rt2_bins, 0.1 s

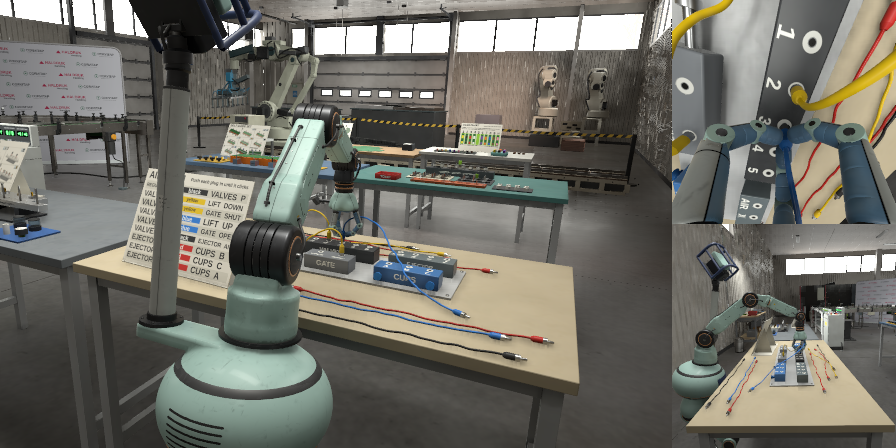R 577 99 74, 0 0 -100, 97 -26 0, 9, tips 0 -10 132, 12 6 132, -12 7 132. Base. Camera -807 -483 510, 89 39 -25, 41 -91 3

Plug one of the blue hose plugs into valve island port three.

0 128 128 127 128 128 128 255 128 128 128 128 128 128 128 128 128 128 128 128
